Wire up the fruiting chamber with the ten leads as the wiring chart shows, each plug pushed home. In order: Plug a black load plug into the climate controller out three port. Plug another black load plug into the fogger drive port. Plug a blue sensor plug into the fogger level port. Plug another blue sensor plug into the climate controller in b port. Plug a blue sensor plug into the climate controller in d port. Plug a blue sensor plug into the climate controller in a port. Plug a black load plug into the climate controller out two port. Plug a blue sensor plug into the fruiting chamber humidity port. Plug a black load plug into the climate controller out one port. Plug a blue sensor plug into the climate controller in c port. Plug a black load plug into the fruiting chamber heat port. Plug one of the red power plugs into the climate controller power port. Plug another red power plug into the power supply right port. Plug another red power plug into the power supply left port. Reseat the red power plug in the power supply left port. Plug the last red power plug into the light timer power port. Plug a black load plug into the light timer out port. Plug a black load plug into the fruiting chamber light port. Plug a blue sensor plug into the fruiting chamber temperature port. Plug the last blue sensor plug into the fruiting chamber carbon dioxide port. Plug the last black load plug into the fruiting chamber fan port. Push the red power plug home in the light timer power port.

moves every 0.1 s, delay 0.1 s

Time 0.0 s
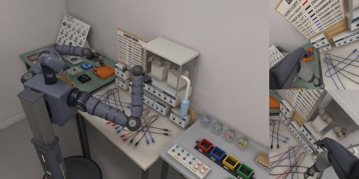C538 R507742569500600500547500588096t515488623i521606624m504606625r487607622l472604602e492751493 L424753642500600500453500411096t515512623i521394624m504394625r487393622l472396602e339717652

hold
Rm500498500
Ri498500500m500481499r500489501l500498501
Ri496500500m500456485r500458494l502476507
Ri495500500m502444462r502436467l506446496
Rm502458456r503448447l507438468
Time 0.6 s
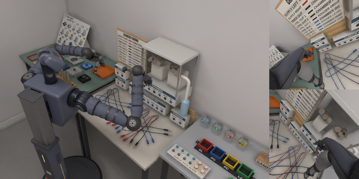C538 R507742569500600500547500588092t515488623i519606624m504585623r487591622l472598605e492751493 L424753642500600500453500412096t515512623i521394624m504394625r487393622l472396602e339717652

Ri498500500m502482468r502476456l504462454
Rm501496486l502488462
Rm500499494l500500484
Rm500500496r500501495l501500494
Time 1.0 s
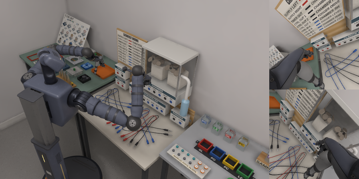C538 R507742569500600500547500588072t515488623i516605624m506544578r490540571l478539563e492751493 L424753642500600500453500412096t515512623i521394624m504394625r487393622l472396602e339717652

Rm500500497r500500498 Lm500502500
Rr500500498 Li498500500m500519499r500511501l500502501
Rr500500498 Li496500500m500544485r500542494l502524507
Rr500500498 Li495500500m501556462r502564467l506554496
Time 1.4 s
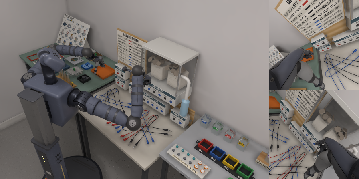C538 R507742569500600500547500588072t515488623i516605624m506544575r490540568l479539559e492751493 L424753642500600500453500412096t515512623i520394624m504405625r487400622l472397603e339717652

Lm502542456r503552448l507562468
Li498500500m502518468r502523455l504538454
Lr501503475l502512463
Lm501501494l500499483
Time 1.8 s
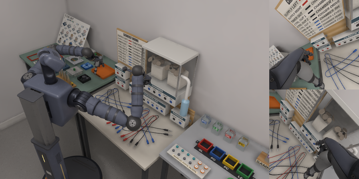C538 R507742569500600500547500588072t515488623i516605624m506544575r490540566l479539559e492751493 L424753642500600500453500412072t515512623i516395624m506456580r490460572l478462570e339717652

Lm500500495r500500498
Lr500500498
L501500500499501499500r500500499
L503501500499503497500l501500499
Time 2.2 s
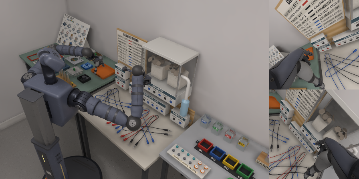C538 R507742569500600500547500588072t515488623i516605624m506544575r490540566l479539559e492751493 L424753642500600500453500412072t515512623i516394624m506456574r490460567l478461560e339717652

L505501501498504495500
L507501502497506494500
L508501502497507492500e492517505
L510500503497508489500e489522506
